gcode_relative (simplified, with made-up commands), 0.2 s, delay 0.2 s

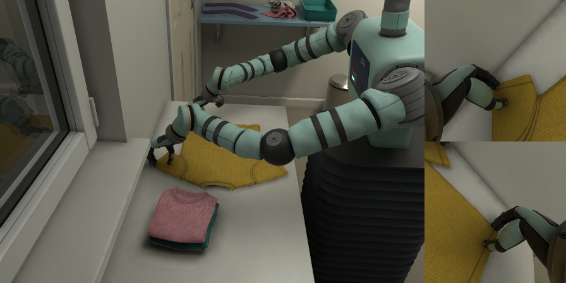R 606 -131 817, 0 0 -100, 100 0 0, 32, tips 13 17 104, 18 62 105, 4 62 105. L 682 105 816, 0 0 -100, -100 0 0, 32, tips 13 -17 104, 17 -62 105, 4 -62 106. Base. Camera 450 1002 1542, 6 -81 -58, -100 -8 1

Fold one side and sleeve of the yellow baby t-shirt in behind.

T1 G91 G1 X-0.9 Y-0.1 Z-2.4 A0.0 B0.0 C0.0 S32.8
T2 G91 G1 X0.7 Y0.0 Z-2.4 A0.0 B0.0 C0.0 S32.7
